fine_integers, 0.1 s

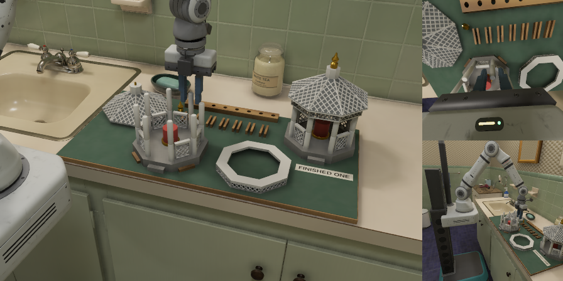R 493 -222 928, 0 0 -100, 5 -100 0, 25. Base. Camera -342 -560 1413, 78 27 -56, 34 -94 2
49278,-22184,92838,-31399,-766,-49,2539,0,0,0

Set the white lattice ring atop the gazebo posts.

49297,-22187,94614,-31388,-766,-30,2539,9,0,-2
